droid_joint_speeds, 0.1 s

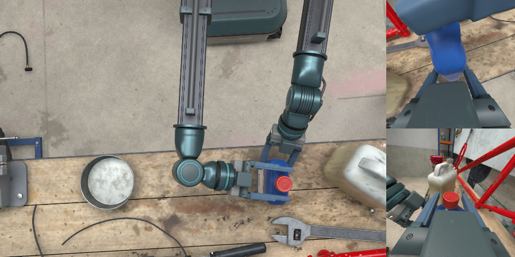R joints 6 216 232 78 -86 -89, 937 -34 219, 18 96 -20, 98 -18 0, 56. L joints -13 142 170 2 -48 -3, 901 -33 92, 65 -18 -74, -27 -96 0, 58. Torso joints 640. Camera 864 -246 1135, -8 0 -100, 6 100 0

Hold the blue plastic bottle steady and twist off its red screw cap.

[-0.07, -0.123, -0.124, -0.05, 1.15, 0.25, 0.29, 0.00, 0.000, 0.000, 0.00, 0.00, 0.00, 0.40, 0.000]
